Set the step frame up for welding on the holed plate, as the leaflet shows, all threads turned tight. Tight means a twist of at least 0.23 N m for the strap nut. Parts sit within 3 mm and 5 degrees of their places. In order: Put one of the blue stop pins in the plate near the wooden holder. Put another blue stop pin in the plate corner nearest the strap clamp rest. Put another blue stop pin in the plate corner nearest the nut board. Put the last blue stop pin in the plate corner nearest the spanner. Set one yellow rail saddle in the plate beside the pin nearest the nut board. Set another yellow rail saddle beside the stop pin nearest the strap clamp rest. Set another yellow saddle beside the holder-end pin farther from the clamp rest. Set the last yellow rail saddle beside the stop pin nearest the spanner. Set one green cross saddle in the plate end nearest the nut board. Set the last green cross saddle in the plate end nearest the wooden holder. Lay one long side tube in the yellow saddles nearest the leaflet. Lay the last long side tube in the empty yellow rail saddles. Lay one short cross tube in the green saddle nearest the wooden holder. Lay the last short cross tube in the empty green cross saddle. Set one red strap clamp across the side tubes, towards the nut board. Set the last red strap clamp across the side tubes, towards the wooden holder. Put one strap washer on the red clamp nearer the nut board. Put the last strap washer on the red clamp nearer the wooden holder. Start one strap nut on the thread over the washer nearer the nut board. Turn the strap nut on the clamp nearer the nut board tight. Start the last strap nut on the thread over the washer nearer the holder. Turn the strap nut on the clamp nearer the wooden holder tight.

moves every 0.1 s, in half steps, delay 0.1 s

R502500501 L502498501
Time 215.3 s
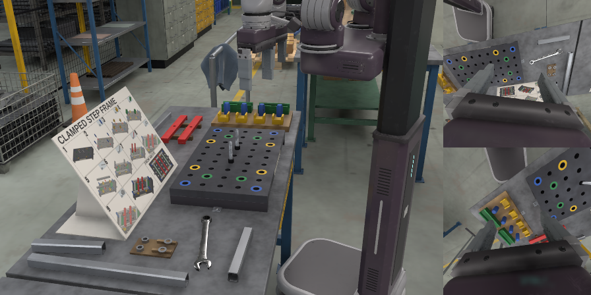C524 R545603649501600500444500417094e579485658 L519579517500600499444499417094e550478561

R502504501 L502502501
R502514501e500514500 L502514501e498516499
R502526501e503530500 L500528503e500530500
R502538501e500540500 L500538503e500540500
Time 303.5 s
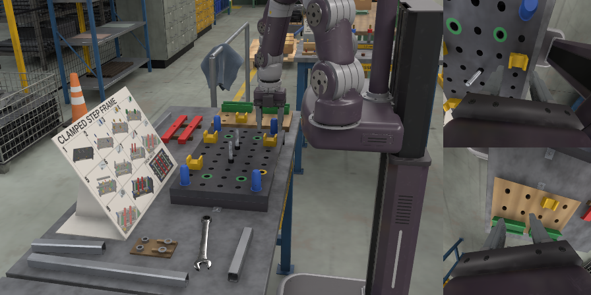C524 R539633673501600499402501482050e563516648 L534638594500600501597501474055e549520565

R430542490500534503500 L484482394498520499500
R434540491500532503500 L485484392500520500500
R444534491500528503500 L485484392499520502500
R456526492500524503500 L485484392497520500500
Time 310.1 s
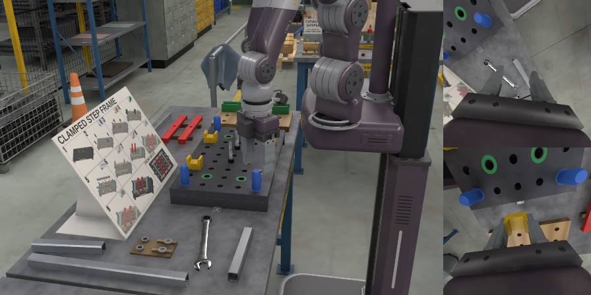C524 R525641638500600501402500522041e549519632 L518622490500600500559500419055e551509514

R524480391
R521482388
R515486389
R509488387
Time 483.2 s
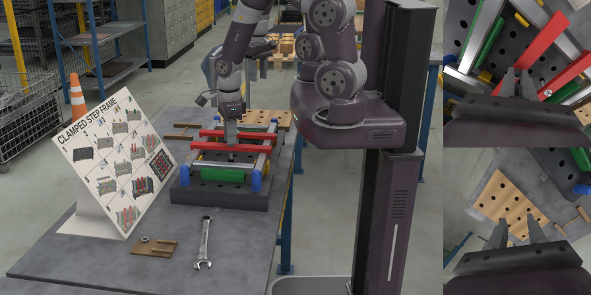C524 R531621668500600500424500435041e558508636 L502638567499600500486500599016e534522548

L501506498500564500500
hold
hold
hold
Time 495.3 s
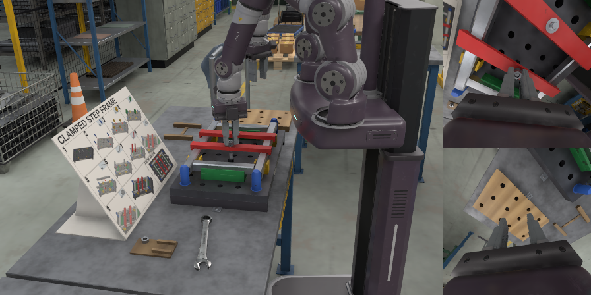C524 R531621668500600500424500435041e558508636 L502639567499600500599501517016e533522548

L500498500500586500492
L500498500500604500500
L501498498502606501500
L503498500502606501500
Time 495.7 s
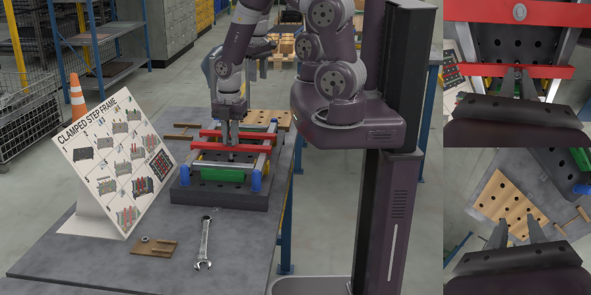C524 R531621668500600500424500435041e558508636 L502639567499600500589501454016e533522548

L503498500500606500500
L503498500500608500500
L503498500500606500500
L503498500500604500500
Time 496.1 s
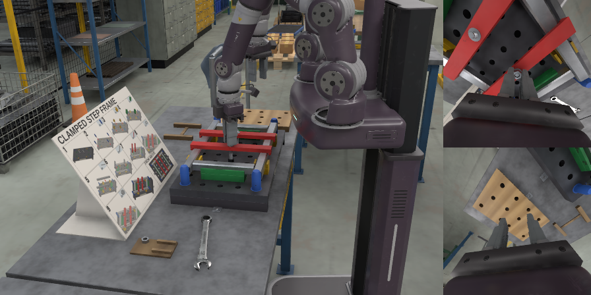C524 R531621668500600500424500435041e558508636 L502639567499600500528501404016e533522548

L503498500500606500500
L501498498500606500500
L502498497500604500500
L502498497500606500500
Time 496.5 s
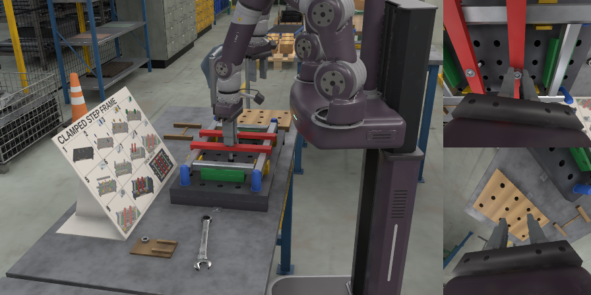C524 R531621668500600500424500435041e558508636 L502639567499600500451500413016e533522548

L502498497500606500500
L502498497499606502500
L502498497499606502500
L502498497500606500500
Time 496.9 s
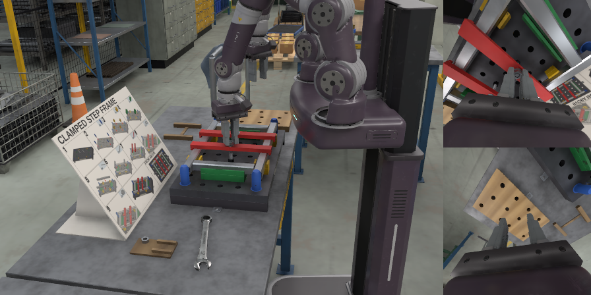C524 R531621668500600500424500435041e558508636 L502639567499600500403499475016e533522548

L502498497500606500500
L502498497500604500500
L500498497500606500500
L500498497500606500500
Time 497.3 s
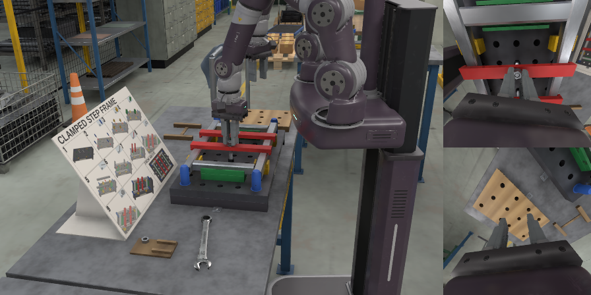C524 R531621668500600500424500435041e558508636 L502639567500600500415500552016e533522548

L500498497502606501500
L500498497502606501500
L500498497502606501500
L500498497502606501500
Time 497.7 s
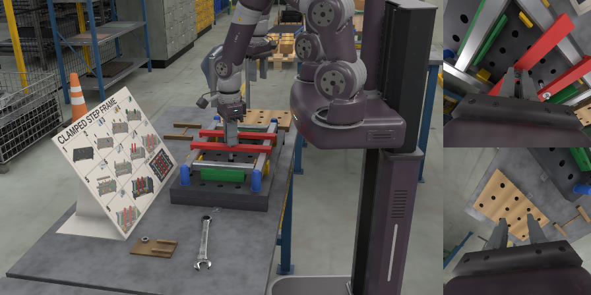C524 R531621668500600500424500435041e558508636 L503639567500600500479500598016e533522548

L500498497502596501500
L500498497502558501500
hold
hold
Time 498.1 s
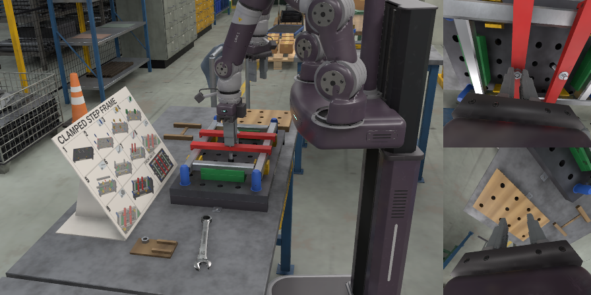C524 R531621668500600500424500435041e558508636 L503639567500600500534500594016e533522548

L500498500502498501511
hold
hold
L501500498500500500500
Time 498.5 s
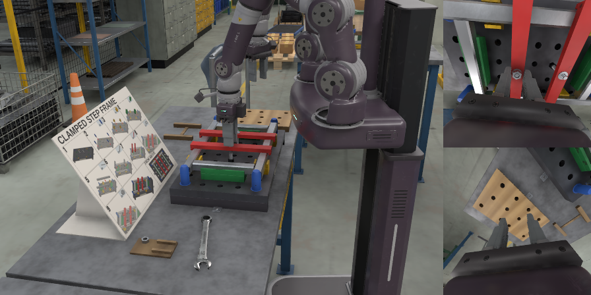C524 R531621668500600500424500435041e558508636 L502639567499600501533500594027e533522548

hold
L501498498500472500500
L501498498500428500500
L502498497500402500500
L501500498500396500500
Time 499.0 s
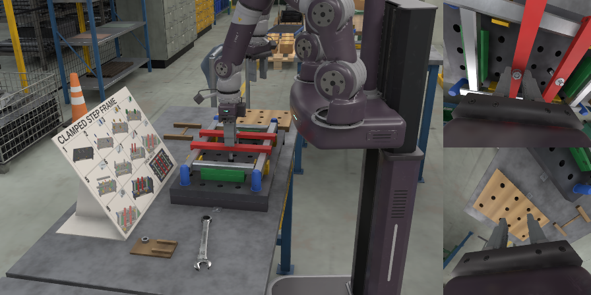C524 R531621668500600500424500435041e558508636 L502639567499600500508500600027e533522548

L501500498500394500500
L501498498500394500500
L501498498500394500500
L501498498500394500500
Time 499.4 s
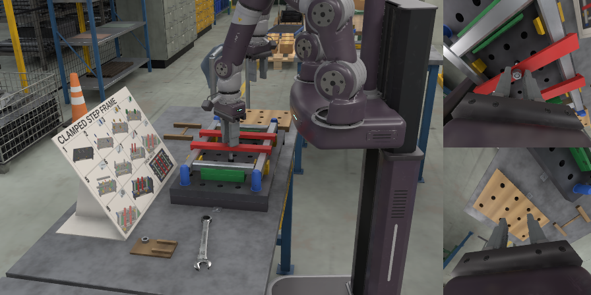C524 R531621668500600500424500435041e558508636 L502639567499600500435499576027e533522548

L501498498500396500500
L501500498500396500500
L501500498500394500500
L501498498500394500500
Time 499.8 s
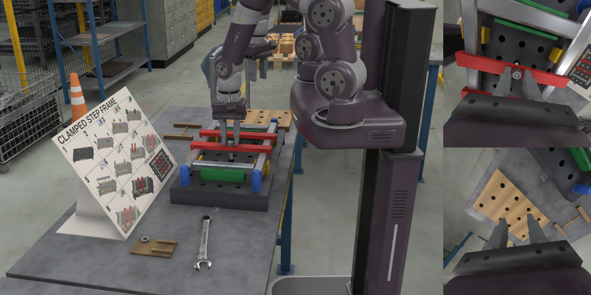C524 R531621668500600500424500435041e558508636 L502639567499600500400499505027e533522548

L501498498500394500500
L502500497500394500500
L501500498500392500500
L501498498500394500500
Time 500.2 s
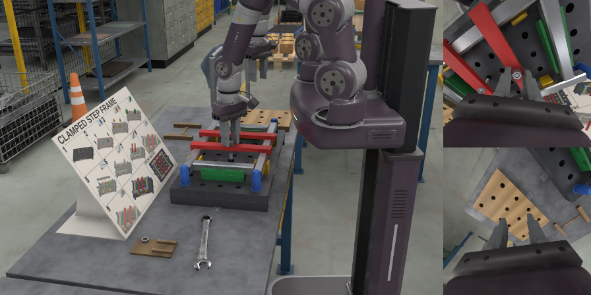C524 R531621668500600500424500435041e558508636 L502639567499600500427499432027e533522548

L501498498502394501500
L501498498502394501500
L501498498501394498500
L501498498501396498500
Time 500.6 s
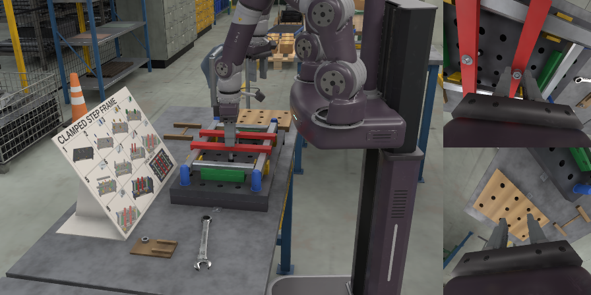C524 R531621668500600500424500435041e558508636 L502639567499600500499500400027e533522548

L501500498500394500500
L501500498500394500500
L501498498500394500500
L501498498500394500500
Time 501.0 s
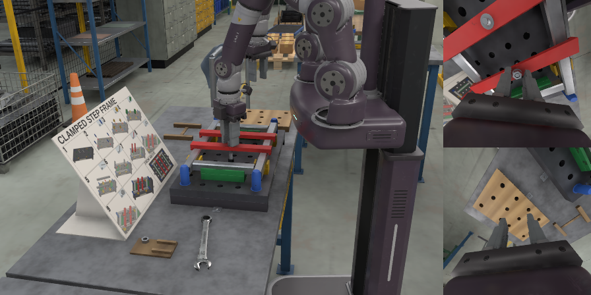C524 R531621668500600500424500435041e558508636 L502639567500600500571500430027e533522548

L503500500502394501500
L501500498502394501500
L501498498500422500500
L501498498500466500500
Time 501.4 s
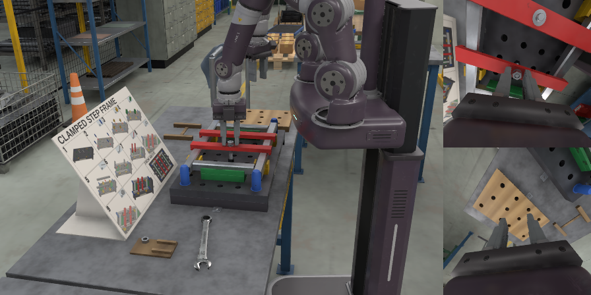C524 R531621668500600500424500435041e558508636 L502639567499600501600501503027e533522548

hold
L501498498500500500486
hold
L501498498500500500484
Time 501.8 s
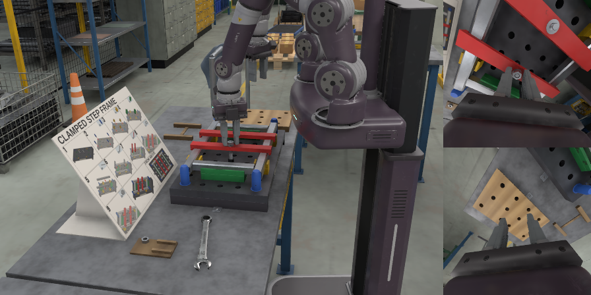C524 R531621668500600500424500435041e558508636 L502639567499600501598500518016e533522548

L501498498500528500500
L501498498499572502500
L501498498499598502500
L501500498500604500500
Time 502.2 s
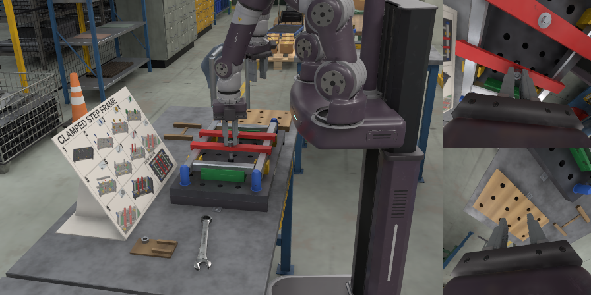C524 R531621668500600500424500435041e558508636 L502639567499600500600501493016e533522548

L501500498500606500500
L501500498500606500500
L501500498500604500500
L501500498500606500500
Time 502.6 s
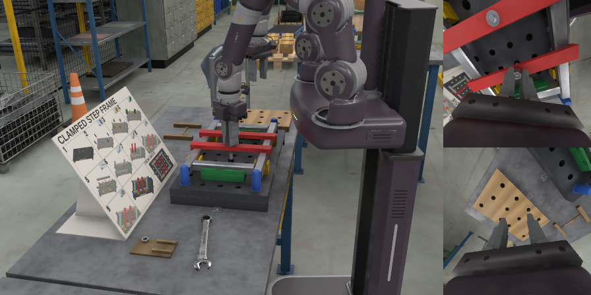C524 R531621668500600500424500435041e558508636 L502639567499600500564501423016e533522548

L501500498500606500500
L501500498500604500500
L501500498500606500500
L501500498500606500500
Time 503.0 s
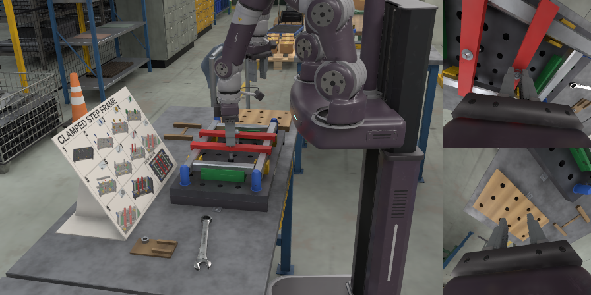C524 R531621668500600500424500435041e558508636 L502639567499600500490500401016e533522548

L501500498500606500500
L501500498500606500500
L501500498500606500500
L501500498500606500500
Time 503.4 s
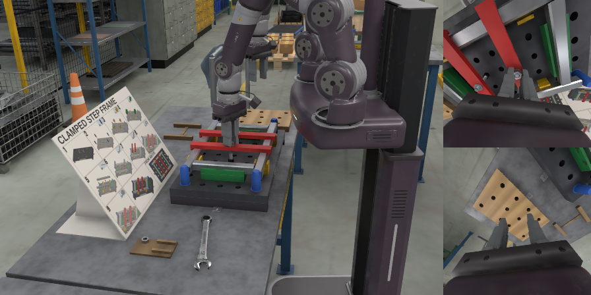C524 R531621668500600500424500435041e558508636 L502639567499600500421500438016e533522548

L501500498500606500500
L501500498500608500500
L501500498500606500500
L501500498500606500500
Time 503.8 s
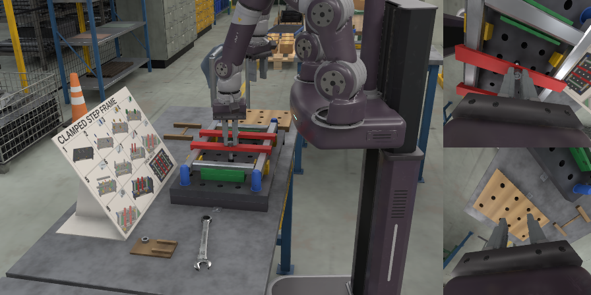C524 R531621668500600500424500435041e558508636 L502639567499600500401499515016e533522548

L501500498500606500500
L501500498500604500500
L501500498500604500500
L501500498500606500500
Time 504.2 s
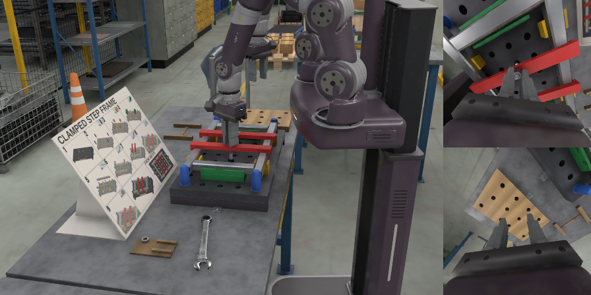C524 R531621668500600500424500435041e558508636 L502639567499600500442499581016e533522548

L501500498500606500500
L501500498500606500500
L501500498500578500500
L501498498500536500500
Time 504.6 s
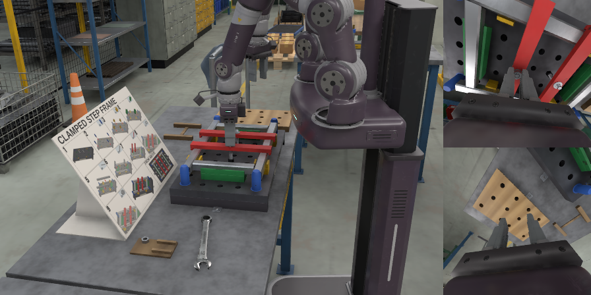C524 R531621668500600500424500435041e558508636 L502639567499600500518500598016e533522548

hold
hold
L501498498500498500511
hold
